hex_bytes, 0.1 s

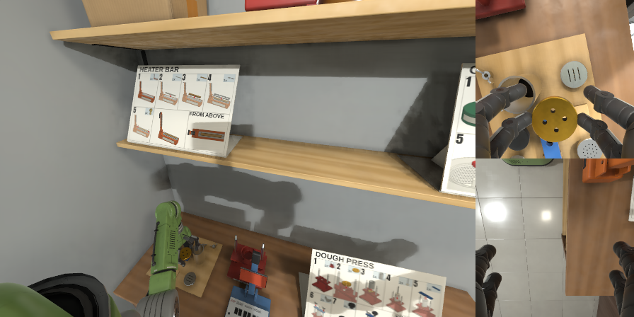R 610 641 -98, 0 100 0, 29 0 96, 126, tips 18 -74 147, 18 74 147, -18 74 147, -18 -74 147. L -232 743 419, 18 98 -11, -53 0 -85, 63, tips 18 39 146, 18 -39 146, -18 -33 147, -18 34 147. Base. Camera 874, 0 49 87, 100 0 0

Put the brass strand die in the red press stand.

8008008008008008000008008008008008008008008008008008008008957007AA7FC80C7F17FD800800800800800800800800800800800800800800800
